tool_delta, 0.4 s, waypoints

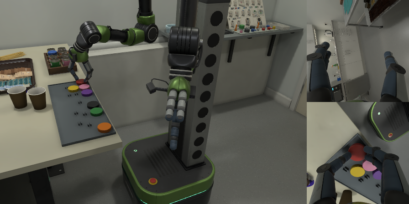R -332 521 1129, 1 100 1, 98 0 -19, 30, tips 0 -24 144, 12 22 146, -12 24 146. L 58 354 486, -14 46 -88, 7 89 45, 126, tips 0 75 145, 12 -74 147, -12 -74 147. Base. Camera 1306, 1 50 87, 100 -3 0

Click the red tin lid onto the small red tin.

R499500446500500500485t500509497i500493498m500493498 L500500500 B500500500
